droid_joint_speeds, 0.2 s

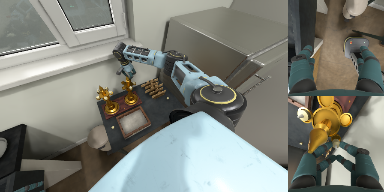R joints 68 43 -71 70 62 -91 12, 578 -345 257, 5 -21 -98, 97 22 0, 14, tips 19 -15 131, 19 15 131, -19 7 128, -19 -7 128. L joints -26 65 12 121 63 -89 113, 338 393 210, 0 0 -100, 0 -100 0, 112, tips 19 66 131, 19 -66 131, -19 -66 131, -19 66 131. Torso joints 835. Base. Head -43 55. Camera 106 -49 764, 42 -39 -82, -68 -73 0

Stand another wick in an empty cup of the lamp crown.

[-0.01, 0.00, 0.00, -0.01, 0.00, 0.01, 0.00, 1.00, 0.000, 0.000, 0.000, 0.000, 0.000, 0.000, 0.000, 0.000, 0.000, 0.000, 0.000, 0.000, 0.00, 0.00, 0.00, 0.00, 0.00, 0.00, 0.00, 0.00, 0.000, 0.000, 0.000, 0.000, 0.000, 0.000, 0.000, 0.000, 0.000, 0.000, 0.000, 0.000, 0.000, 0.000, 0.000, 0.00, 0.00, 0.00]
